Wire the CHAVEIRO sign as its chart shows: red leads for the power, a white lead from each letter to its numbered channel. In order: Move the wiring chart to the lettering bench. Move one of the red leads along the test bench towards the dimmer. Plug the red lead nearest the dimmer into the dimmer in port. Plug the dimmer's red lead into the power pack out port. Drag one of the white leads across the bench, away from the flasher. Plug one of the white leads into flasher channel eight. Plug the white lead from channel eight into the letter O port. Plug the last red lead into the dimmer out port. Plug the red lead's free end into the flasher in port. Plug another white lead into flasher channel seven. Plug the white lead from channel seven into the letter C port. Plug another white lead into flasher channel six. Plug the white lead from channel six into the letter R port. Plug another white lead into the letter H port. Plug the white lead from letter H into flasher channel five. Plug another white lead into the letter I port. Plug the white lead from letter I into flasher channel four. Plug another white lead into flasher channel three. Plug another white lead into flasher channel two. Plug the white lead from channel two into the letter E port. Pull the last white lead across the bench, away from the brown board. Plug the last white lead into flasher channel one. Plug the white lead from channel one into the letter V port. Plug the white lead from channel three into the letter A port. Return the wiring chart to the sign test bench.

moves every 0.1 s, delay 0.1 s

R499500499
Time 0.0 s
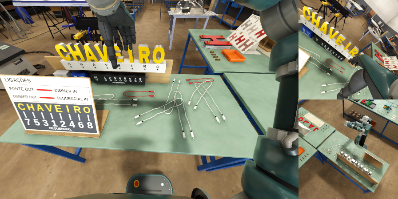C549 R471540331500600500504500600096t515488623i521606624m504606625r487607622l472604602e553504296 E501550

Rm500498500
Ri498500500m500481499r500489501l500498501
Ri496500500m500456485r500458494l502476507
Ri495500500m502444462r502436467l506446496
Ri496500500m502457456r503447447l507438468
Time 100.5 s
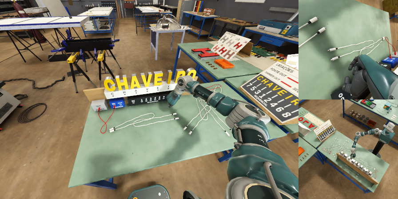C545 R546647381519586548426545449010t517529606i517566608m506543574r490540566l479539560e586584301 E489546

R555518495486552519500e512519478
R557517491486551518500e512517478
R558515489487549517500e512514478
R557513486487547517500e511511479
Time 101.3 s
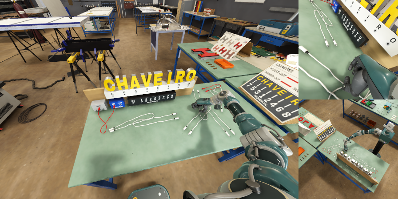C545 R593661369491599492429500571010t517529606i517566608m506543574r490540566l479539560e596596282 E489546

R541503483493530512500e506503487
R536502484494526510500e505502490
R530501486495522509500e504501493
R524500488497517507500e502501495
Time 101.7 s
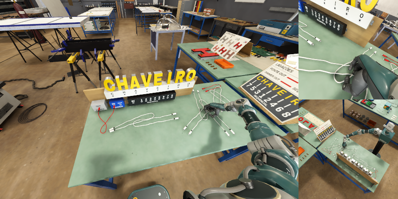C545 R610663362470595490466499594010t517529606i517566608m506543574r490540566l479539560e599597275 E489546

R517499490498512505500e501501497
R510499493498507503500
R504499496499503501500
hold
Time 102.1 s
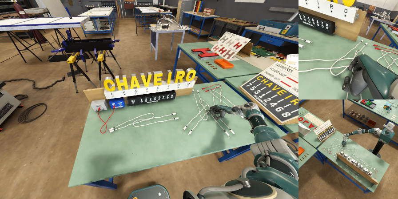C545 R617663359461592493481500598010t517529606i517566608m506543574r490540566l479539560e600597272 E489546

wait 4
R498498498
hold
R498498497
hold
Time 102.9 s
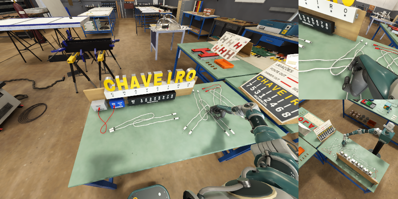C545 R617663359461592493481500598010t517529606i517566608m506543574r490540566l479539560e601597272 E489546

hold
hold
R491499496
R482500493
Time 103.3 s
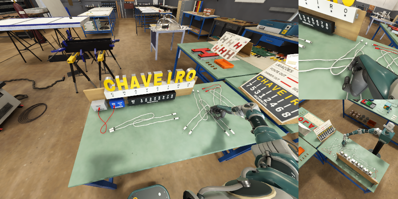C545 R617663358462592493481500598010t517529606i517566608m506543574r490540566l479539560e601597272 E489546

R478503491
R479507492
R483512494500501500500
R488515496
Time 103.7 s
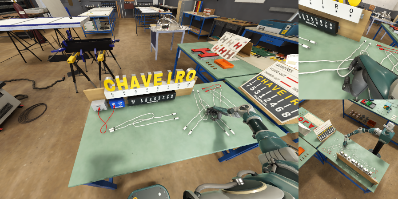C545 R609665356462592493482500598010t517529606i517566608m506543574r490540566l479539560e603598264 E489546

R493515497
R496512498
R498506498
hold
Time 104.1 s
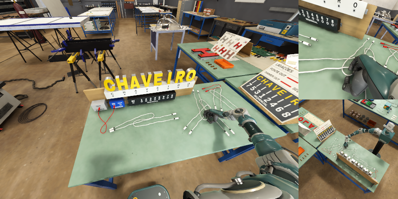C545 R606671355462592493482500598010t517529606i517566608m506543574r490540566l479539560e602601263 E489546

hold
hold
Ri500499499
R500500499
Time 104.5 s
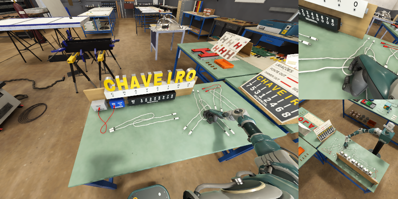C545 R606672355462592493482500598010t517529606i517566608m506543574r490540566l479539560e602601264 E489546

hold
Ri500499500
hold
hold
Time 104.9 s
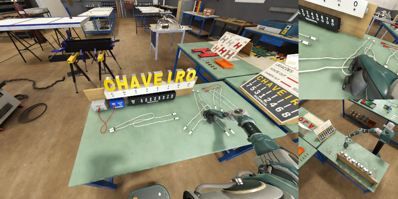C545 R606672355462592493482500598010t517529606i518565607m506543574r490540566l479539560e601601264 E489546

R499501498
R499502498
hold
R499502498t500499501i500499501
hold
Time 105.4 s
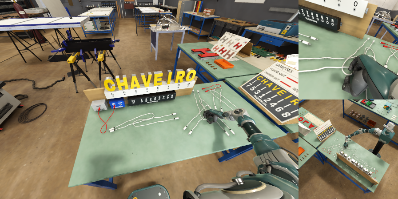C545 R606672356462592493482500598010t518529606i518565608m506543574r490540566l479539560e601601265 E489546

hold
R499502498
R499501498t499502500i500497500
Rt499505500i500495500
hold
Rt500504500i501495500
Ri501494500
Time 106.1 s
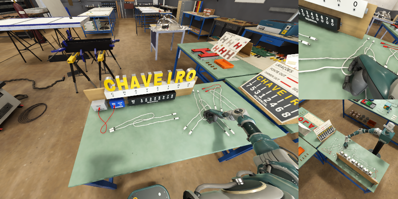C545 R606672356462592493482500598005t517532606i518562608m506543574r490540566l479539560e601601265 E489546

Rt500502500
Rt500502500i500494499
Rt500502500i500494499
Rt500503500
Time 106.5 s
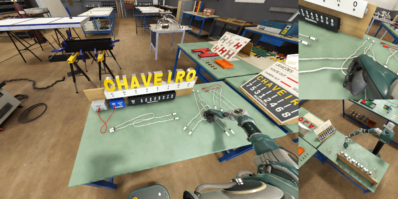C545 R606672356462592493482500598000t518535606i519557608m506543574r490540566l479539560e601601264 E489546

Ri501495500
Rt500503500i501495499
Rt500503500i501495499
Rt500504500i501495499
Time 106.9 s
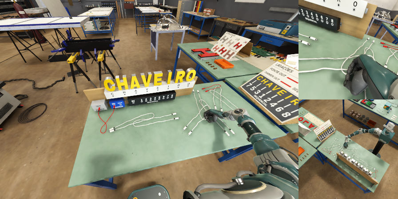C545 R606672356462592493482500598000t518538606i519553608m506543574r490540566l479539560e601601264 E489546

Ri500499500
Rt500505499
Rt500503498i500496497l500500499
Rt500505496i501493495m500500497r500500497l500500498
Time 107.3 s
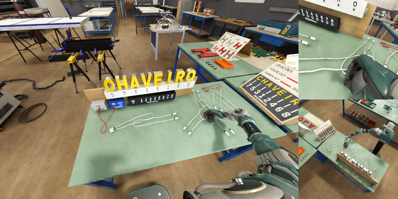C545 R606672356462592493482500598000t518539607i519553609m506543574r490540566l479539560e601601265 E489546

Rt501508495i502490494l501500497
Rm500500497r500500497
Rm500500497r500500497l501501497
Rm500500497r500500497
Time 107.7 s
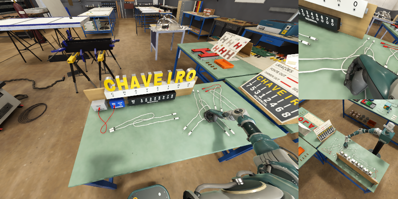C545 R606672356462592493482500598000t518539606i519552608m506543571r490540563l479539557e601601265 E489546

Rm500500497r500500497l500500498
Rm500500497r500500497l500500498
R499501496m500500497l500500498
R498497487m500500497r500501497l500501498
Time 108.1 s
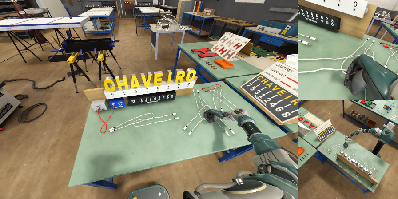C545 R606672356462592493482500598000t518539607i519552608m506543567r490540560l479539554e601601265 E489546

R497494477m500500497l500501498
R495493470m500501498
R495494467500499500500t500506497i501494496m500501498r499501499l500501499e512491469
R495496466t500505497m500501499l500501499
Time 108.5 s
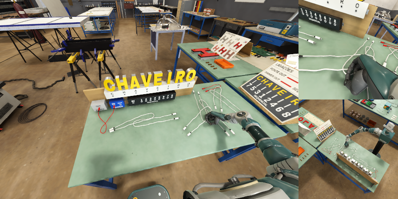C545 R605670348462592493483500598000t518539607i519552608m506544564r491541557l479541552e606598255 E489546

R495498466t500506497m500501499r499501499
R495499466t501507496i502493495r500502499
R495500466t501508496i502492495
R496502467t500505497i501494496
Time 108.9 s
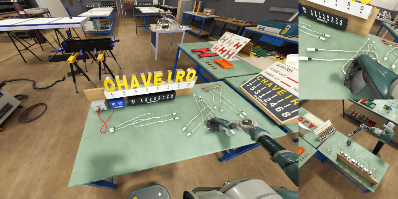C545 R604669334462592493482500598000t518539607i519552608m506545563r490542556l478542551e610593241 E489546

R496503469t499504498i498496498m500500501
R497505473i499496497r500500501l500500501
R497506479m500499502
R498505488
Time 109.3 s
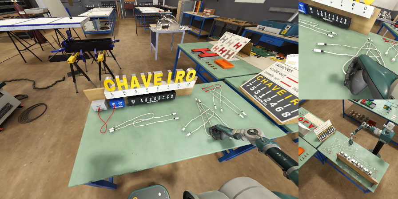C545 R602671321462592493482500598000t518538607i519552608m506545563r490543556l478542551e610591230 E489546

Rt500504498r500499501
Rt500505498i501494497
Rt500505497m500501500r500500499
Rt500506497i501493496m500501499
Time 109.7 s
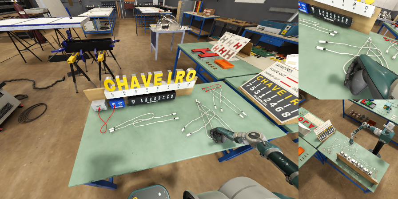C545 R602672318462592493482500598000t518539606i519552608m506544564r490542558l478542552e609591228 E489546

Rt500504497i501495497m500501500r500501500
Rt500498500i500503499m500499505r500499502l500500501
Rt500492500i499511499m500497506r500498507l501498503
Rt499490502i498513500m500499505r500499505l501498506
Rt499489503i498513501r500499503
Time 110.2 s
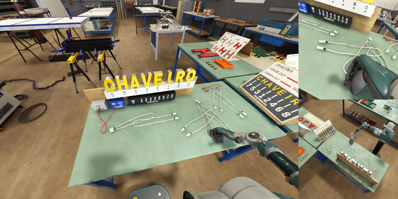C545 R602672318462592493482500598000t518538605i519555607m506543568r490541559l478541553e609591228 E489546

Rt499491502i499509501m500500502r500500502l500499504
Rt499492501m500500505r500500502l500500502
Ri500499500r500500502
Rt499501499i500497499m500501502r500500502
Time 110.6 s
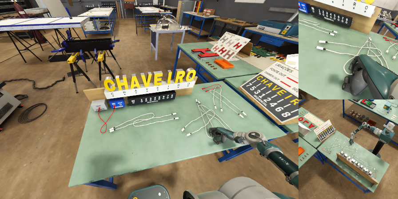C545 R602672318462592493482500598012t518529606i517568608m506543571r490541564l478539559e609591228 E489546

Rt500506498i501494498m500501498r500500499l501500499
R502492499t500510497i501493497m500500497r500500497l501500497
R507477501i501494498m500500497e502494498
R512466503500499500500t500505499m500500497r500500497e504489499
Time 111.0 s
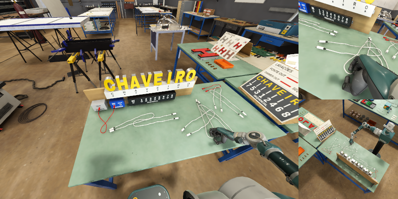C545 R603671318462592493482500598006t518532604i518563606m506544572r490541564l479539558e609590228 E489546

R516464503t500494503i499504503m500500502r500499503l500500502
R517467504i499505503m500499503r500500504
R516470504
R511479503m500500502l500500502e500500502
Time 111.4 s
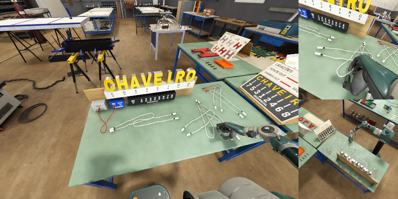C545 R610656319462592493482500598006t518532606i518563607m507543572r490540564l479539558e611585227 E489546

R504491501
hold
hold
hold
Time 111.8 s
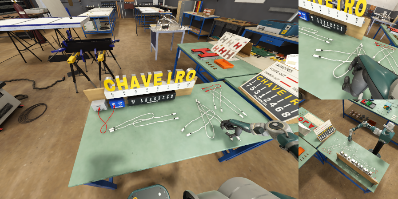C545 R613651320462592493482500598010t518529607i518565608m507543574r490541566l479539560e611585227 E489546

R499499499
hold
R498500501501501501500
R496500505502502502500
R493501510503503503500
R491502516505505504500e499506508
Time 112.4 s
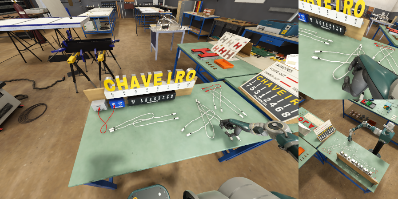C545 R612651322460592495484498599010t518529607i518565608m507543574r490541566l479539560e611586227 E489546

R489502521506507506500e499507509
R487502526507508507500e498510512
R485501531508510508500e496513513
R485500535509512509500e495514514
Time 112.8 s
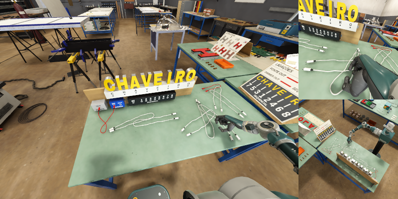C545 R607652333452587508494488599010t518529607i518565608m507543574r490541566l479539560e611588230 E489546

R485501537509514510500e495515516
R486501540509516511500e494515518
R487500542508518511500e493514520
R489500542506519511500e493514522
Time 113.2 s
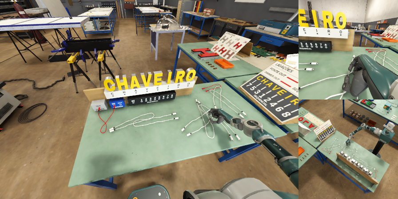C545 R601653351444577530518476595010t518529607i518565608m507543574r490541566l479539560e609594237 E489546

R492502542505520511500e492513524
R494503541504521511500e492512526
R495504539502522510500e491510526
R497506535499522509500
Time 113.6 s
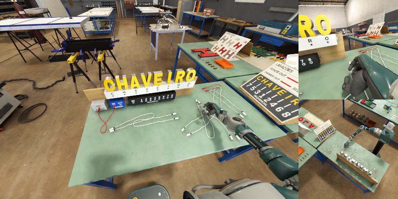C545 R599654370444565552549475584010t518529607i518565608m507543574r490541566l479539560e607598247 E489546

R499507532497522507500
R501509528496522506500
R503509524495521506500e491501528
R504509519493520505500e491499527
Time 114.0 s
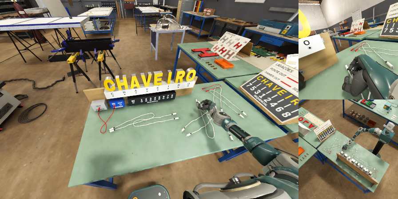C545 R599658384456562565575486565010t518529607i518565608m507543574r490541566l479539560e604600259 E489546

R504509515492519503500e492496526
R506508511491518501500e493494525
R507506507491517501500e494492523
R507504503491516500500e494491521
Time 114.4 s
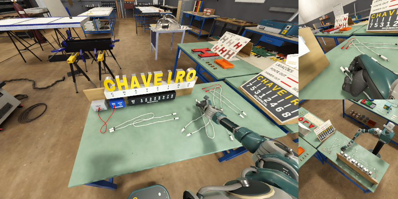C545 R603662391471568567590496543010t518529607i518565608m507543574r490541566l479539560e601598270 E489546

R508503500491514500500e495491519
R507502499492512499500e495492517
R507501497493511499500e495493515
R506500496493510499500e496493513
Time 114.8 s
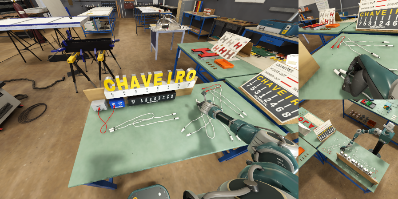C545 R607664391484576563597500524010t518529607i518565608m507543574r490541566l479539560e599594277 E489546

R505499496494508499500e496495510
R504498497496506499500e497496508
R502498497498503499500
R501498498499502499500
